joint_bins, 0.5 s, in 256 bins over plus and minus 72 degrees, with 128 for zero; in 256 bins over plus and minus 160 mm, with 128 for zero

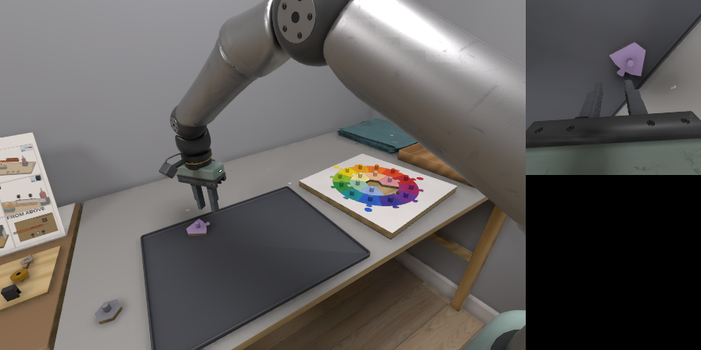R joints -24 50 -7 72 6 58 69, 639 221 77, -1 0 -100, 79 61 -1, 32. Torso joints 496. Base. Camera 95 323 437, 79 -39 -47, -47 -88 -7

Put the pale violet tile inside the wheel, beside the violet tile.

125 137 129 118 127 129 128 73 128 128 128 128
